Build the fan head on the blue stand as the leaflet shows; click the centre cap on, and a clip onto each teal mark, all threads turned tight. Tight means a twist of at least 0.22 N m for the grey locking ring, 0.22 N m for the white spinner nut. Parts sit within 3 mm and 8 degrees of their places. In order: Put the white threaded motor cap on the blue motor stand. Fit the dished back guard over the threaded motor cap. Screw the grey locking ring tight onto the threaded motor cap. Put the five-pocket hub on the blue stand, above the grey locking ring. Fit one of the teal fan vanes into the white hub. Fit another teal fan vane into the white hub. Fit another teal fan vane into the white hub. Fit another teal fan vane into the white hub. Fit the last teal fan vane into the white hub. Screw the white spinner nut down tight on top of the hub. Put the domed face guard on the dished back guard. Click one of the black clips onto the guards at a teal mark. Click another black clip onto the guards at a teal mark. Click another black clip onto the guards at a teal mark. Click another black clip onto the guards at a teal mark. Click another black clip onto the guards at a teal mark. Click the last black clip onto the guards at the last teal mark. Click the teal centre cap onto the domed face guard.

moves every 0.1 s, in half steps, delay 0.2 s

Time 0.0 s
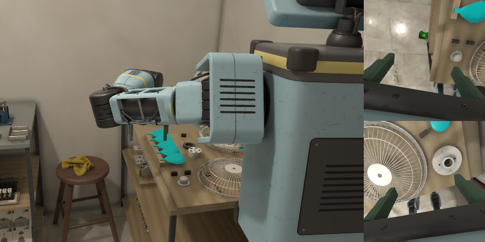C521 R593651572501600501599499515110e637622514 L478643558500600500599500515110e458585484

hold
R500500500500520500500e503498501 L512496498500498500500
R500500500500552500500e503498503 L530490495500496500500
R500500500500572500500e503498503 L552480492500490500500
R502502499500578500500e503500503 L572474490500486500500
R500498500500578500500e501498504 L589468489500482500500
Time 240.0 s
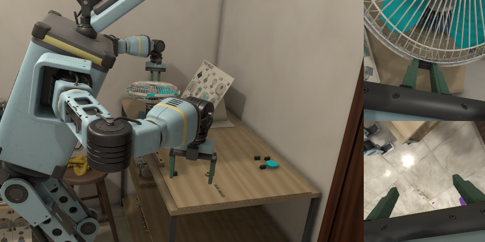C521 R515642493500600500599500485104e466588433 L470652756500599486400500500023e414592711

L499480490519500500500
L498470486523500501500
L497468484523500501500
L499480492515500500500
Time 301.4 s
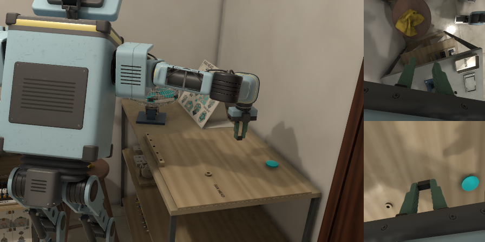C521 R564657616501600500598499521023e541584546 L356630692500600500474500403032e288580656

R398470568499532503500
R400470569501532502500
R400470569500532500500
R400470569498534501500
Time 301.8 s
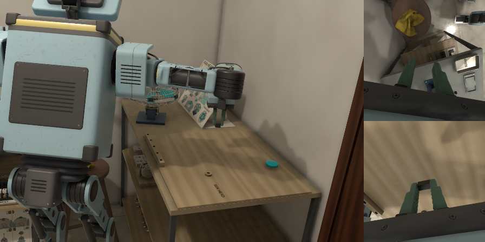C521 R542650631500600500600500498023e545583557 L356630692500600500474500403032e288580656

R400472569499534503500
R400470569501534502500
R400470567500534500500
R402470569500532500500e495494615
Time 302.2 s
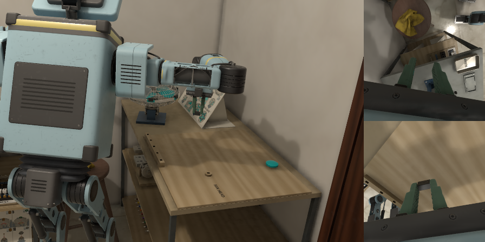C521 R520643647500600500596500473023e548584578 L356630692500600500474500403032e288580656

R400470569500532500500e484484621
R400470569500534500500e475482619
R400476569500532500500e464488618
R399478572501532502500e453484616
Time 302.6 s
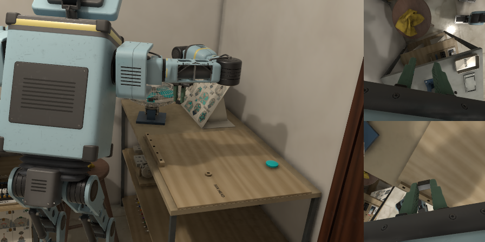C521 R496636663501600500585499448023e545582604 L356630692500600500474500403032e288580656

R398486570501530502500
R398492570500528500500
R398498570500528500500
R399498572500526500500
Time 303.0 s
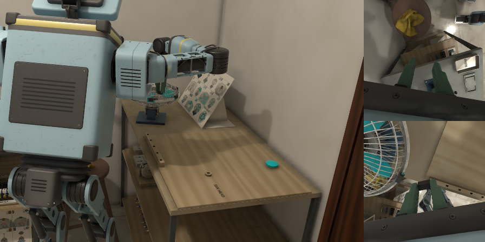C521 R476632677500600499573500432023e532579629 L356630692500600500474500403032e288580656

R399500572502524499500e413494584
R400504569502522499500e408494575
R412510561503518501500e416500560
R430518550503514501500
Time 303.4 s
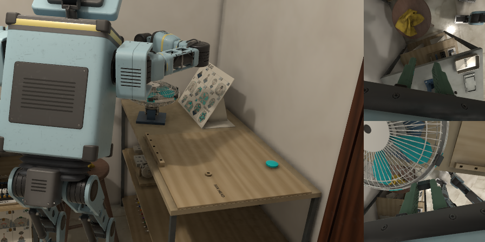C521 R451632694501600499557499418023e512578648 L356630692500600500474500403032e288580656

R462526531503508501500
R485530513500504500500
R497520505
hold
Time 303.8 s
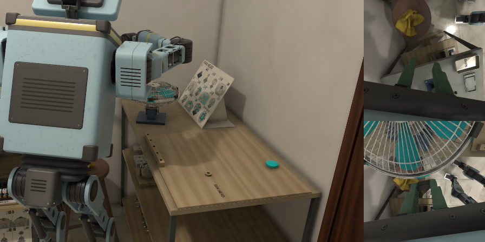C521 R441637701500600500551500414023e502581655 L356630692500600500474500403032e288580656

hold
R502500499
hold
hold
R500512500
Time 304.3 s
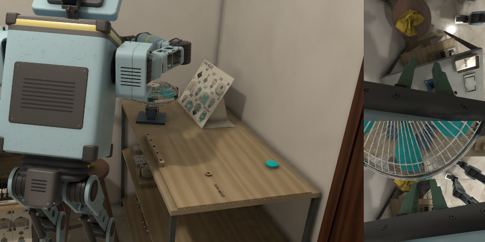C521 R440638701500600499551500414023e502581655 L356630692500600500474500403032e288580656

R500524500
R500526500
R500522500
R500518500
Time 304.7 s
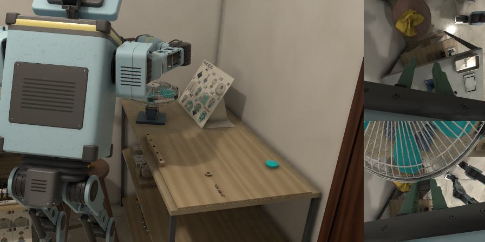C521 R440642701500600499551499414023e502583655 L356630692500600500474500403032e288580656

R500514500
R500510500
R499512498502500499500
R495514497504500492500
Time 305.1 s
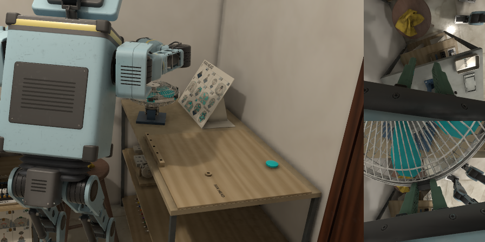C521 R440646701500600500551500414023e502585655 L356630692500600500474500403032e288580656

R492518496508500487500
R492524494510500484500
R494526495510500484500
R499524498505500490500e485498507
